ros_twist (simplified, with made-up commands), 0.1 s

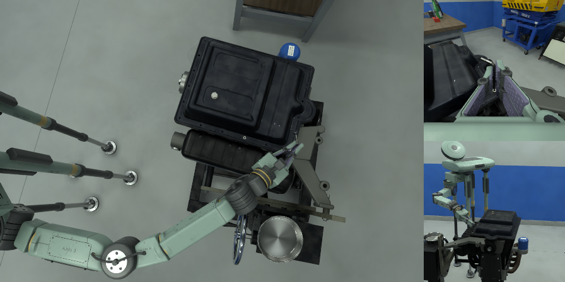R 513 832 1021, -11 94 -34, 99 11 0, 4. Camera 476 552 1885, -14 9 -99, 56 83 0

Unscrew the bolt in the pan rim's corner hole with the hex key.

twist: {linear: {x: -0.002, y: 0.000, z: -0.006}, angular: {x: 0.05, y: 0.01, z: -0.49}}
gripper: {position: 0.000}
